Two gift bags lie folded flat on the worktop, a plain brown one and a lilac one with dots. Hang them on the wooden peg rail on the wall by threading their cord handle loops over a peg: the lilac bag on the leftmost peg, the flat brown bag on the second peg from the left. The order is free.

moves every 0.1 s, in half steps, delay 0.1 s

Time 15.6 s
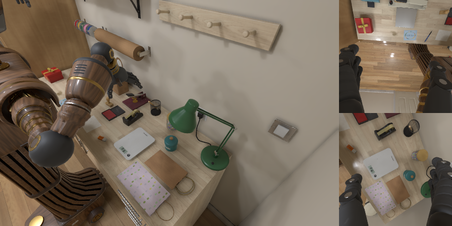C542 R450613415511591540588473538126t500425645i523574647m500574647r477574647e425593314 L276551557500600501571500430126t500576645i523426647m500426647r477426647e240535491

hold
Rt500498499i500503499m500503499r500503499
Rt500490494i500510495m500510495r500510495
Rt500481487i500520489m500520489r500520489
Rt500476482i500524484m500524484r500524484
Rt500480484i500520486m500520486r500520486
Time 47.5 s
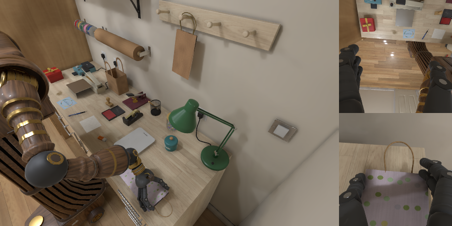C542 R491702327555564447437490423102t500432647i523551648m500551648r477568645e422602311 L276528557500600501572500430126t500576645i523426647m500426647r477426647e240512492

Rt500515501i500496499m500496499r500478502
hold
Rt500515501i500496499m500496499r500478502
R497500495t500511501i500499500m500499500r500482502
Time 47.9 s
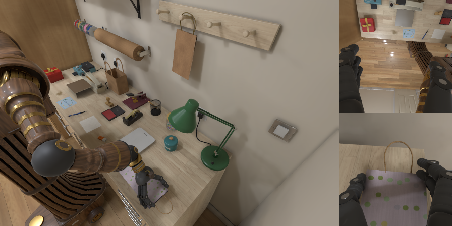C542 R491701328555564447437490423095t500434646i523547647m500547647r477564646e424601312 L276528557500600500572500430126t500576645i523426647m500426647r477426647e240512492

R499498498t500506501i500502500m500502500r500484502
R498490523i500503500r500485502
R496480548503498501500r500485502
R491472566509494499500r500487502
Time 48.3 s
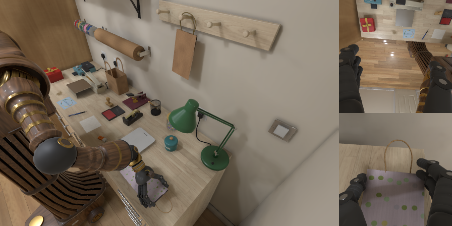C542 R491700331555565447437490423095t500435645i523548647m500548647r477562646e424600313 L276528557500600500572500430126t500576645i523426647m500426647r477426647e240512491

R491466580511492498500
R492466594512488497500
R494466600516484492500
R495464599518480488500
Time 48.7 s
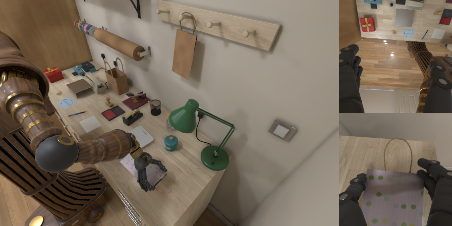C542 R489692350560567457444498417096t500435645i523548647m500549647r477561646e427598315 L276528557500600501571500430126t500576645i523426647m500426647r477426647e240511491

R496464596519476485500t500511501i500496500m500495500r500484501
R499462594521474481500
R501460593523472477500
R500458591525470476500
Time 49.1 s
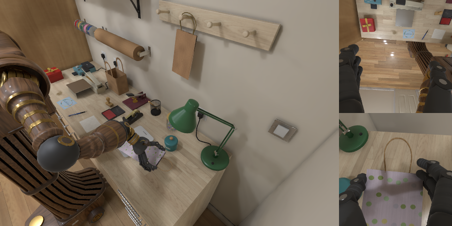C542 R489683374576562483463520409092t500436645i523545647m500546647r477560646e425600314 L277528557500600500571500430126t500576645i523426647m500426647r477426647e240511492

R498458592527468475500t500510501m500499500
R498454592526464474500
R498450592525464472500
R496448589522462471500
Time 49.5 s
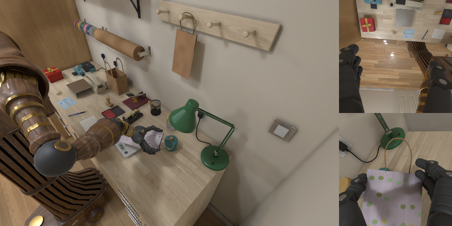C542 R489673392587548512490540409090t500437645i523545647m500545647r477559646e423603313 L276527557500600501571500430126t500576645i523426647m500426647r477426647e240512492

R493444584524462470500
R491442580522460471500
R488440577517458472500
R487440575513458472500
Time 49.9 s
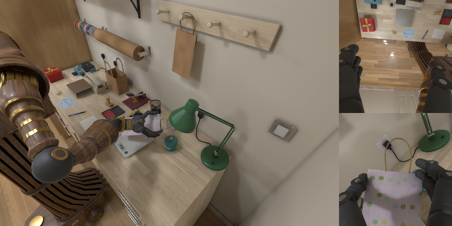C542 R487660412587525544526553419090t500438645i523545647m500545647r477558646e421607312 L276527557500600501572500430126t500576645i523426647m500426647r477426647e240512492

R488440577511456473500
R490436576509456473500
R493432576504456473500
R498428573500458478500
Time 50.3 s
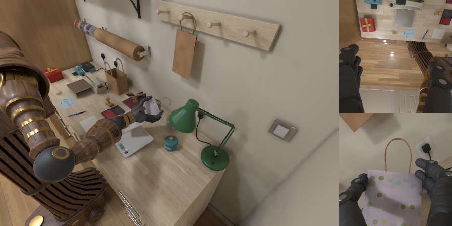C542 R484646430570505571561549437089t500438645i523545647m500545647r477558646e421610313 L276528557500600500571500430126t500576645i523426647m500426647r477426647e240512492

R502424568497460481500
R502418565495462482500
R502416558493466486500
R501430542493476490500
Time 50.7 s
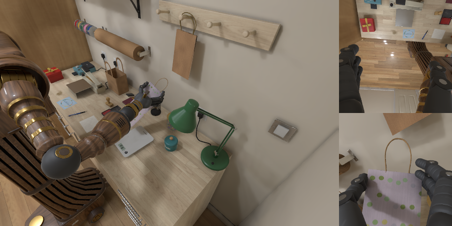C542 R484628446546499589583537458089t500438645i523545647m500545647r477558646e426609317 L277528557500600500571500430126t500576645i523426647m500426647r477426647e240512491

R495446525496486493500 L496500498
R492454517497488495500
R497458517495490496500 L502498499
R499452520494488494500
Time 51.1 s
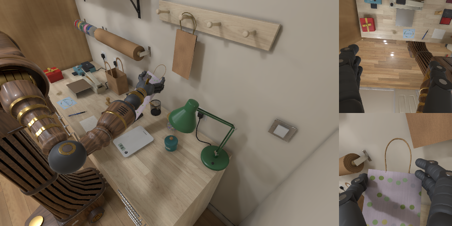C542 R482615452534501594590530468089t500438645i523545647m500545647r477557646e428609319 L276528557500600501571500430126t500576645i523426647m500426647r477426647e240511491

R490428525490484492500
R480408528485482491500 L501500502
R469400523481488489500
R466402513481498486500
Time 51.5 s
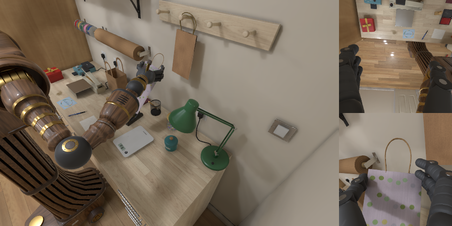C542 R479597458524510597595520475089t500438645i523545647m500545647r477557646e432607324 L277528557500600500571500430126t500576645i523426647m500426647r477426647e240511492

R470414505485510481500 L493498497
R478422503490518478500
R483424499499524477500 L500500500
R485426495509528473500
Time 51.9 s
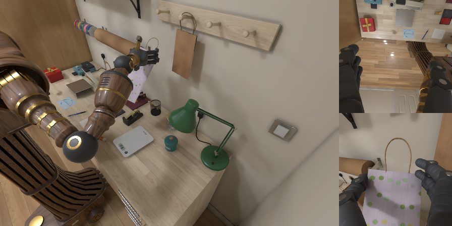C542 R473581459534514593593505465089t500438645i523545647m500545647r477557646e436610330 L276527557500600501571500430126t500576645i523426647m500426647r477426647e240512491

R484426494518528469500
R479424490525524469500
R474428486526520471500
R477438487526516474500 L498498497
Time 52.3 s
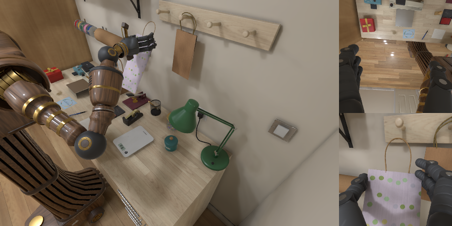C542 R470564456553491584584492447089t500438645i523545647m500545647r477557646e437618337 L277528557500600500571500430126t500576645i523426647m500426647r477426647e240512492

R487452494519512478500 L500500500
R496466501513508484500
R501480502508506490500
Rt500511501i500496500m500496500r500484501
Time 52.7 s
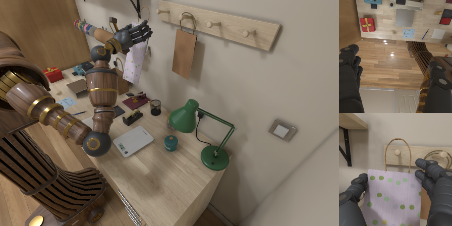C542 R467554455557473578578487438089t500439645i523545647m500545647r477557646e437628347 L276528557500600501572500430126t500576645i523426647m500426647r477426647e240512492

R498498497
L497498495
L498498497
hold
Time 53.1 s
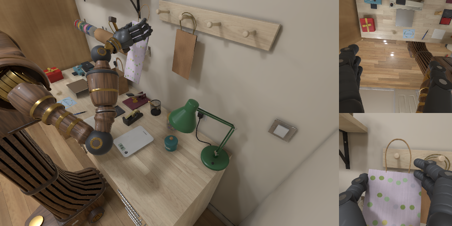C542 R467553455557472577577487438085t500440645i523541647m500542647r477557646e437627347 L276528557500600501571500430126t500576645i523426647m500426647r477426647e240512492

R508502509
R520504520500498500500
R527504530502498499500 L501500502
R530502535502498499500
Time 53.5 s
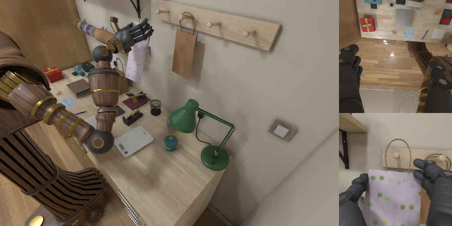C542 R471554459557471577578487438084t500440645i523541647m500542647r477556647e436634356 L276528557500600501571500430126t500576645i523426647m500426647r477426647e240512492

R534502540502498499500
R534502545502498499500
R534502545502498499500
R530500542502498499500
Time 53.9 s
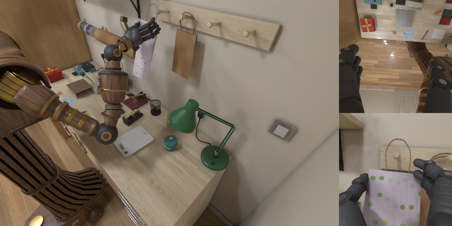C542 R479555469555470578579487440084t500440645i523541647m500542647r477556647e433643376 L276528558500600500572500430126t500576645i523426647m500426647r477426647e240512491

R526498536502498499500
R527500530 L498498497
R527508523 L502498499
R523516516
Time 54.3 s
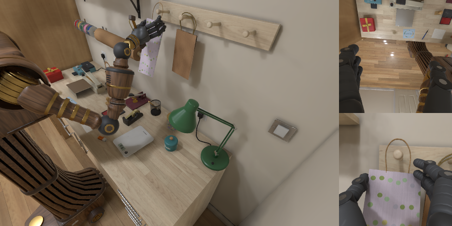C542 R484555475554469578579487440084t500440645i523541647m500542647r477556647e431644387 L276528557500600501571500430126t500576645i523426647m500426647r477426647e240511491

R514522510 L503500501
R504522502t500510501r500486500
R499518498
R496514498
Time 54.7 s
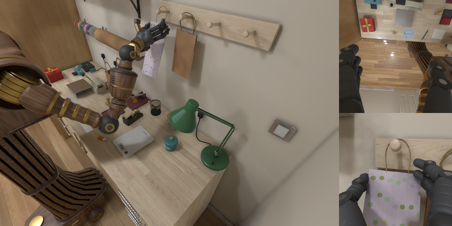C542 R487560477554469578579487440084t500440645i523541647m500542647r477555647e430646387 L277528557500600500571500430126t500576645i523426647m500426647r477426647e240511492

R497510499
hold
hold
hold
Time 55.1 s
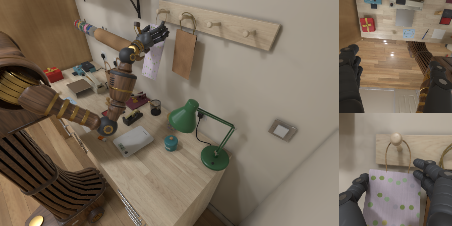C542 R487562477554469578579487440083t500441645i523541647m500542647r477555646e429647386 L276528557500600501571500430126t500576645i523426647m500426647r477426647e240512491

Rt500509501r500488500
R496498498t500504501r500494500
R495500496t500499500m500501500r500501500
Rt500498500i500502500m500502500r500501500
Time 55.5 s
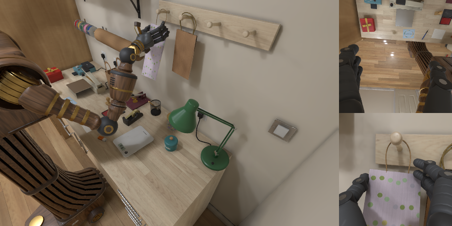C542 R487562477554469578579487440084t500440645i523541647m500542647r477556646e429647385 L277528557500600500571500430126t500576645i523426647m500426647r477426647e240512492

R498498497t500497500i500504500m500503500r500502501
R498498501t500496499i500505500m500505500r500503500
Rt500494500i500514500m500516500r500508501
Rt500487499i500520500m500520500r500516500
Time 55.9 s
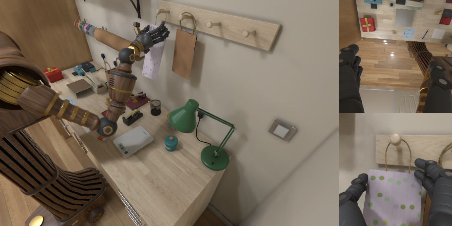C542 R486562477554469578579487440091t500437644i523545647m500545647r477560646e429647385 L276528557500600501571500430126t500576645i523426647m500426647r477426647e240512492

Rt500484498i500529498m500528498r500522495
Rt500483495i500527495m500525495r500520492
Rt500490497r500510494
Rr500502499
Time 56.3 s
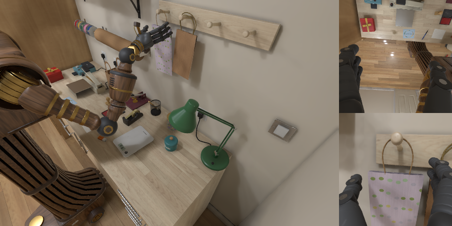C542 R486562477554469578579487440126t500421642i523576645m500576645r477583642e429647386 L276528557500600500572500430126t500576645i523426647m500426647r477426647e240512492

R501500497r500497501 L503500501
Rr500497502 L503500501
R499500498499500498500
R491500489496502493500
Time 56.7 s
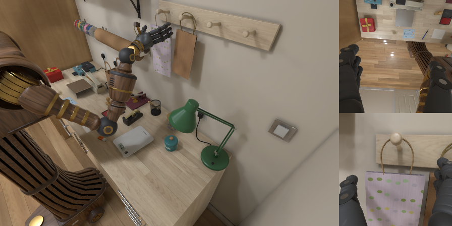C542 R486562477554469578579487440126t500417641i523581643m500580643r477582642e429647385 L277528558500600500571500430126t500576645i523426647m500426647r477426647e240512492

R476498475492502488500
R468498461487504484500
R465502454484504479500 L501498497
R466508455479504475500
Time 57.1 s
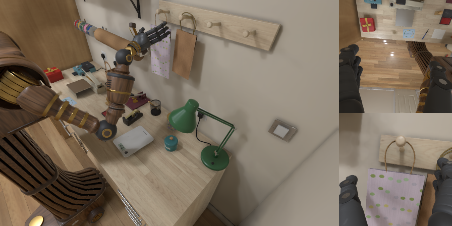C542 R481562471553470579576474440126t500417641i523581643m500580643r477581643e431645372 L276528557500600500571500430126t500576645i523426647m500426647r477426647e240511491

R468510461475506476500
R471510467475506476500
R471508471475504476500
R472508473473504477500
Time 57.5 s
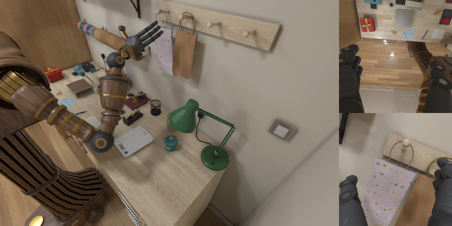C542 R474564463551475582566450444126t500417641i523581643m500580643r477581643e434635350 L277528557500600500571500430126t500576645i523426647m500426647r477426647e240511492

R476508475471506478500
R480506480472504480500
R482506483472504480500
R485506484471504478500
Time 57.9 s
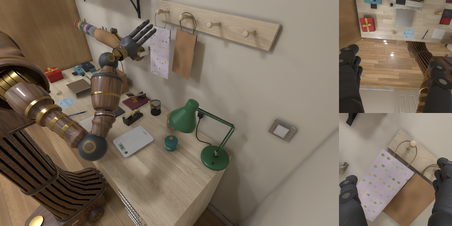C542 R469566458551485585554429455126t500417641i523581643m500580643r477581643e435617334 L276528557500600501571500430126t500576645i523426647m500426647r477426647e240512492

R485506484472504480500
R486504485476504482500 L496498498
R489502490480504484500
R492502496481504486500 L498500501
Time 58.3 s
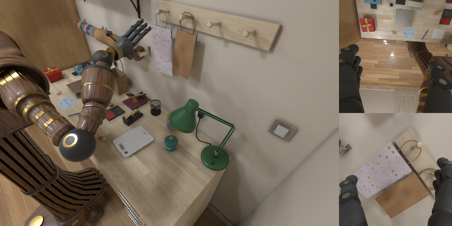C542 R466568454552494585540414469126t500417641i523581643m500580643r477581643e434598323 L276527557500600501571500430126t500576645i523426647m500426647r477426647e240512492

R496504498483502489500
R500504500491500494500
R499500498
hold
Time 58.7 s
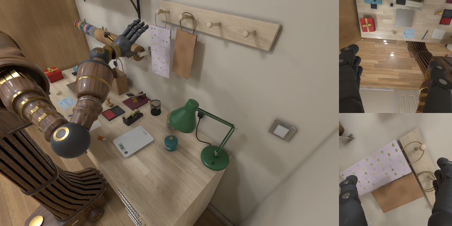C542 R465569454553498585534409477126t500417641i523581643m500580643r477581643e434593322 L276528557500600500572500430126t500576645i523426647m500426647r477426647e240512492

Re491446487 L499498498
hold
hold
hold
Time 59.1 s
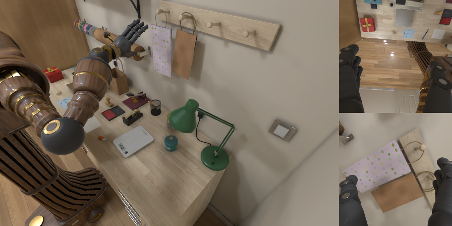C542 R465569454553498585534409477126t500417641i523581643m500580643r477581643e433586320 L276528557500600500571500430126t500576645i523426647m500426647r477426647e240512492

hold
hold
hold
hold
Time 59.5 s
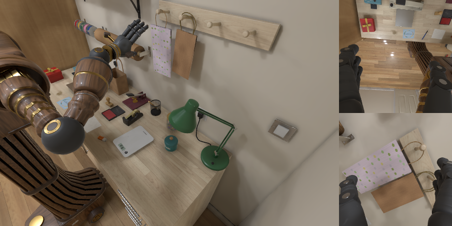C542 R465569454553498585534409477126t500417641i523581643m500580643r477581643e433586320 L277528558500600500572500430126t500576645i523426647m500426647r477426647e240512491

L495500496
Re500486500 L499500498
hold
hold
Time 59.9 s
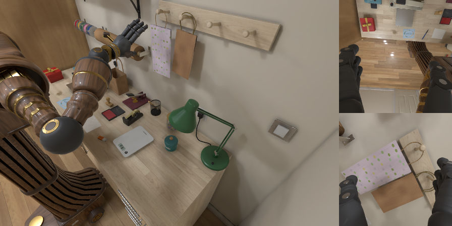C542 R465568454553498585534409477126t500417641i523581643m500580643r477581643e432585320 L276528557500600501571500430126t500576645i523426647m500426647r477426647e240512491

L504498502
hold
hold
hold
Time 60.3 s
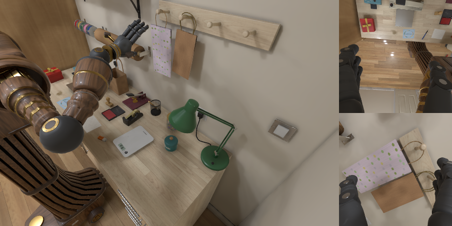C542 R465569454553498585534409477126t500417641i523581643m500580643r477581643e432585320 L277528558500600500571500430126t500576645i523426647m500426647r477426647e241512492

Re503512505
R498500501
hold
hold
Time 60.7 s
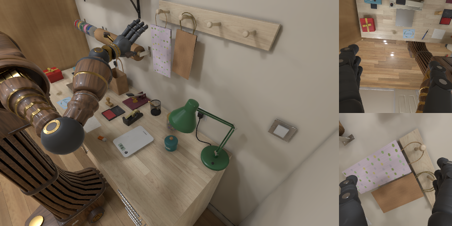C542 R465569454553498585534409477126t500417641i523581643m500580643r477581643e432586320 L276528557500600500571500430126t500576645i523426647m500426647r477426647e241512492

R499498498
hold
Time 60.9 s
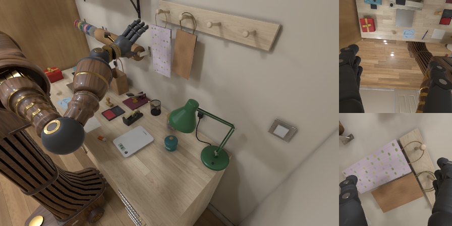C542 R465569454553498585534409477126t500417641i523581643m500580643r477581643e432586320 L277528557500600500571500430126t500576645i523426647m500426647r477426647e241512492

Re509550513
Re513568520
hold
L503502501
hold
hold
Re491448487 L499498498
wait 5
R498498497e498478497 L498498497
Re498478497
hold
hold
L501500502
done
